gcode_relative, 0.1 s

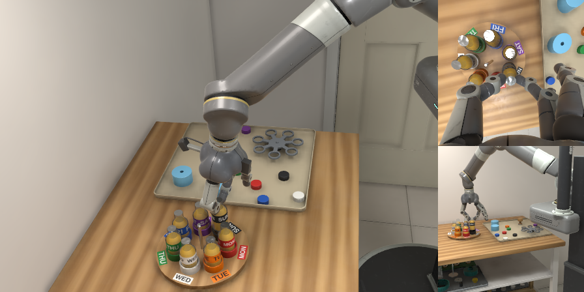R 691 209 129, 13 -12 -98, -47 -88 4, 16, tips 0 -21 175, 30 95 176, 0 18 178, -30 94 177. Camera 649 1055 864, 3 -82 -57, -100 2 -8

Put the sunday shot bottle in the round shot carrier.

G91 G1 X-0.4 Y0.2 Z-3.8 A0.0 B0.0 C0.0 S1.4
